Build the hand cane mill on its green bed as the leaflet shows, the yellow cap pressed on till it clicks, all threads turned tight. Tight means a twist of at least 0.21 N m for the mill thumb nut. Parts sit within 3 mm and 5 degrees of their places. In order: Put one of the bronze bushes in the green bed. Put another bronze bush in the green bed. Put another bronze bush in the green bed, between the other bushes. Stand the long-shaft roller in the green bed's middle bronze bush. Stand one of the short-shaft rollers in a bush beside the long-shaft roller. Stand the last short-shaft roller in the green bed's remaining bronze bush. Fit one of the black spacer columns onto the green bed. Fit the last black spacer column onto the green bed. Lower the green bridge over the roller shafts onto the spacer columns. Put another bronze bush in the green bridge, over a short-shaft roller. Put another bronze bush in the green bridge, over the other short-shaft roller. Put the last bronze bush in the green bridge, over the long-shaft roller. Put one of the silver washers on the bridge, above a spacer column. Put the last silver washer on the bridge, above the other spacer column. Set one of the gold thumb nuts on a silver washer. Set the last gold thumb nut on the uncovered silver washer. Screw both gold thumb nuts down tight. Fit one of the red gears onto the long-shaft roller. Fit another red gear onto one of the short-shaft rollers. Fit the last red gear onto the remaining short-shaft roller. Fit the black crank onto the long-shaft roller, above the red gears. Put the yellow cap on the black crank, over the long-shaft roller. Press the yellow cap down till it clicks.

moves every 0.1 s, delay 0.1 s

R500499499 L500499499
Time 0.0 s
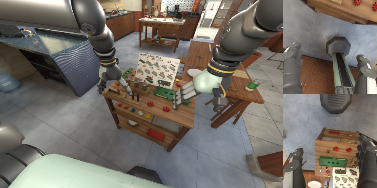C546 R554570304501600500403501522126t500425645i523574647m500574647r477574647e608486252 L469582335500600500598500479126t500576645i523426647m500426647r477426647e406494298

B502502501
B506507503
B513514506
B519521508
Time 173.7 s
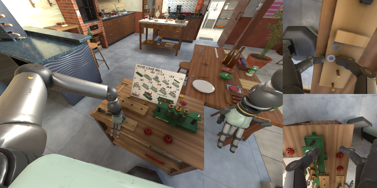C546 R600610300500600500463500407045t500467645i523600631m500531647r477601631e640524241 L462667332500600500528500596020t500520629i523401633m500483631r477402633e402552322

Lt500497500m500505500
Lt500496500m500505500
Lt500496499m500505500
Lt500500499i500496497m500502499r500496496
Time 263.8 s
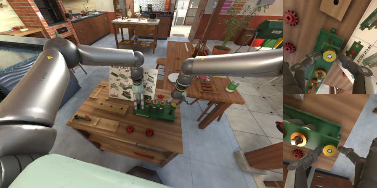C546 R559630350500600501592500539035t500473645i523599632m500526647r477600631e595521293 L495631365500600500470500595036t500528645i523398629m500474647r477398629e435533330

R500499499500468500500t500506500m500495500e494498502 L500499498500468500500t500495500i500499500m500505500
R500499499t500502500m500499500 Lt500498500m500501500
R500500499500499500500t500506498i500503498m500491497r500502498 Lt500492498i500502502m500511497r500502502
Rt500514495i500500499m500479492r500499500 Lt500484494i500505504m500524490r500505505
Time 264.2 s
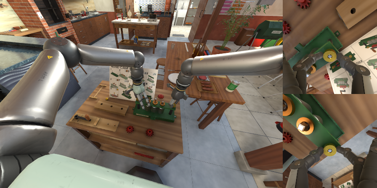C546 R559630350500600500578500563027t500476645i523599632m500521646r477599632e594520294 L495631365500600500445500583028t500524645i523397629m500478647r477398629e435533330

R500499499500504500500t500522490i500496503m500469485r500497503 L500499499500504500500t500477490i500506505m500535483r500506505
R500499499500523500500t500522490i500494505m500469485r500495504 L500499499500522500500i500506505r500506505
R500499499500542500500t500523490i500494505m500468484r500495503 L500499499501542500500t500478491i500506505r500506505
R500498499500552500500i500493505r500495503 L500498499501552500500i500506505r500506505e507488498
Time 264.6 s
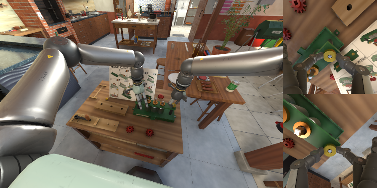C546 R559630350500600500594500534023t500478644i523595636m500520646r477593637e596523294 L495631365500600500475500597024t500522644i523404635m500480646r477404635e435532330

R500498499500553501500i500494504r500495503 L500499499501553500500i500507505r500507505
R500498499500554501500i500494504r500493504 L500499499501554500500
R500498499500553500500i500494504r500493504 L499498499501553500500
R500499499500553500500i500495503r500493504 L499499499501553500500i500504502r500502501
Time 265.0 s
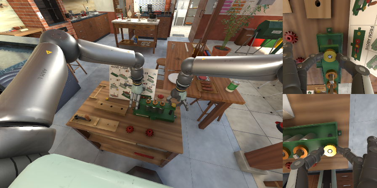C546 R559630350500600500590500456023t500479644i523587641m500520646r477586641e599529294 L495631365500600500552500585024t500522644i523411640m500480646r477411640e437527329

R500498499500553501500r500494503 L499499499501553500500e506495499
R500498499500552501500 L500499499500552500500i500504502r500503501
R499499500500553501500i500498501r500497501e500508502 L500499499500553500500i500505503r500504502e503501500
R499498500500553500500t500522491r500497501e497500502 L500499499501553500500i500505503r500505503e500505501
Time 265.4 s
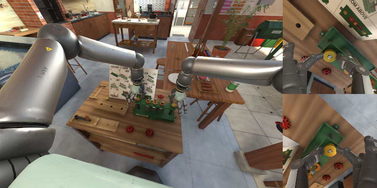C546 R559630350500600500532500405023t500479644i523584643m500520646r477580644e602533294 L494631365499600500597501523024t500522644i523416642m500480646r477415642e439524328

R499498500500554500500 L499499499501554499500i500504502r500505503
R499498500500554501500e498501501 L499499499500554499500e502501501
R500498500500553501500 L500499499501553500500e503502501
R499499500500554500500e497498501 L500499499501554500500
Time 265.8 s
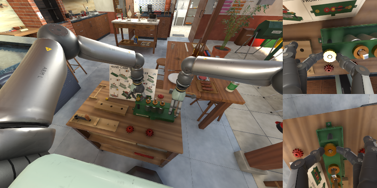C546 R559630350500600500462500407023t500479644i523583643m500520646r477578645e602534295 L494631365500600500589500454024t500522644i523420644m500480646r477419644e439524328

R499499500500550500500 L500499499500551500500i500501500
R500498501501531500500e499502501 L500499499500531500500
Li500502501
hold
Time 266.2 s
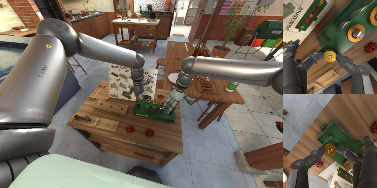C546 R559630350500600500417500444023t500480644i523583643m500521646r477578645e602534295 L495631366499600501549501413024t500522644i523421645m500480646r477419644e441521327

hold
R499498501500497500500t500511497m500482494 L500499499500498500500t500489496m500518493
R499498501500494500500t500501500m500499500 L500499499500495500500t500501500i500499499m500501500
R499499501501492500500t500499500m500501500 L500499499500493500500m500499500
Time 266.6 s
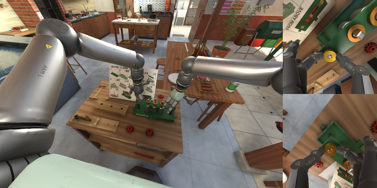C546 R559630350500600500419500441025t500479645i523583643m500522646r477578645e602534295 L495631366499600501552501415026t500522644i523422645m500479646r477419644e441521327

R499499500501490500500 L500499499500490500500
R500499498500478500500t500499499m500499499 L499499500500478499500t500501500
R500499497500465500500t500499500m500500499 L499499501500464499500m500500499
R500499498501460499500t500495500m500503500e495490500 L499499500499458500500t500504500m500497500
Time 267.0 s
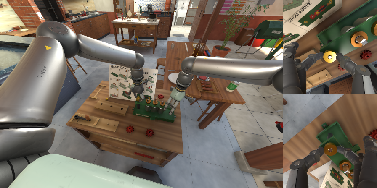C546 R559630350500600500443500418028t500477644i523583643m500524646r477578645e601532294 L495631366500600501577500436029t500525645i523421644m500478646r477419644e439524328

R500500498501459499500t500495500m500503500 L499499500499457500500t500504500
R500499498500459500500 L499499499500457500500
R500499499500459500500i500508495r500510495 L500499499500457500500i500491495m500498500r500491495
R499499499500460500500i500512492r500514492e491490501 L501499499500457500500i500484491m500498500r500485490
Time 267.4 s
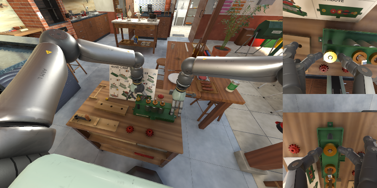C546 R560630350500600500493500400035t500473644i523583643m500526646r477578645e600529294 L495631366500600501599500488035t500528645i523421644m500475646r477419644e437528329

R499499499500460500500t500499500i500512492r500514492 L500499499500457500500i500484490r500485490
R500499498501459499500i500512491r500513492 L499499498500457500500i500486490r500487490
R500499498501462499500t500501500i500510492m500499500r500513491 L500499498499460500500t500499500i500490492m500501500r500490492
R500499499500476500500t500504500m500496500 L500500499499474500500t500495500m500505500r500494495
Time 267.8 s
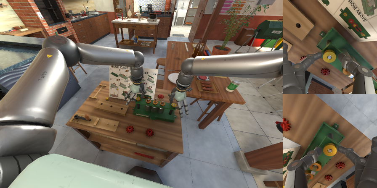C546 R560630350501600501557500418036t500472644i523599632m500526646r477598633e597523294 L495631366500600500583500556037t500528645i523401632m500474646r477400632e435533330

R500499499500491501500t500508500m500492500e500504502 L500500499500491500500t500492500m500508500
R501500499500498500500t500501500i500501499m500497500 L501499499501498500500t500495500m500504500
R500500498500499500500t500509498i500497503m500486496r500499500 Lt500495500m500499500
R500499499500500500500t500517494i500494505m500475489r500497503 L500499499500500500500t500500501m500501500
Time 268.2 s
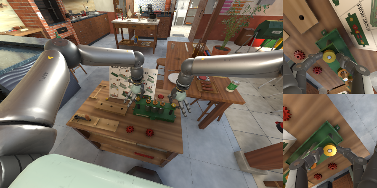C546 R560630350500600500564500423026t500476644i523602630m500521646r477600631e597524294 L495631366500600501577500564028t500522645i523398629m500477647r477398629e435534330

R500499499500503500500t500522491i500494505m500468485r500494505 L500499499500503500500t500492497i500502502m500515495r500502501
R500499499500512500500i500494505r500494505 L500499499500512500500t500484494i500505504m500528489r500505504
R500499499500521500500t500522491i500494505m500468485r500494505 L500499499500521500500t500478490i500506505m500535483r500506505
R500498499500523500500i500493505r500495504 L500499499500523500500i500506505r500506505
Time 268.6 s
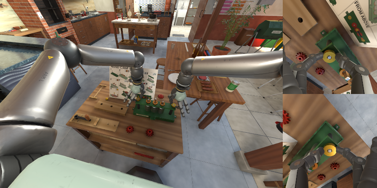C546 R560630350500600500550500413023t500478644i523595636m500519645r477593637e598525294 L495631366500600500587500550024t500520644i523402633m500479646r477402633e435533330

R500498499500521500500r500496503 L500499499501521500500t500478491i500506505r500506505e505493499
R500499499500519500500 L500498499501519500500i500507505r500507505
R500499499501517500500i500496503 L500498499500517500500t500479491i500507504m500534484r500507504
R500499499501515500500i500495503 L500499499500515500500i500507504r500507504
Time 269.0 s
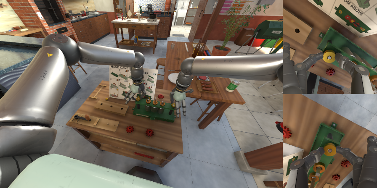C546 R559630350500600500523500403023t500479644i523589640m500520646r477590640e599527294 L495631366499600500597500523023t500520644i523410639m500479646r477410639e436530330

R500498499500512500500i500497502 L500499499500512500500i500507504r500507504
L500498499500507500500i500507504r500507504
R500499499500502500500 Li500507504r500507504
Li500507503r500506503
